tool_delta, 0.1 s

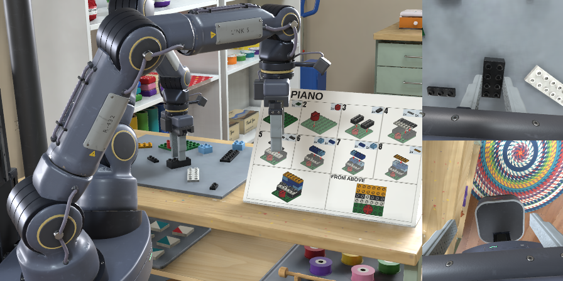R 120 385 1331, 0 100 0, -13 0 -99, 110. L -111 599 1917, 0 100 0, 52 0 -85, 30. Base. Camera 642, -1 28 96, 100 3 0

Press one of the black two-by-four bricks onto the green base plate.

R500500500 L500500503500500500500 B500500500
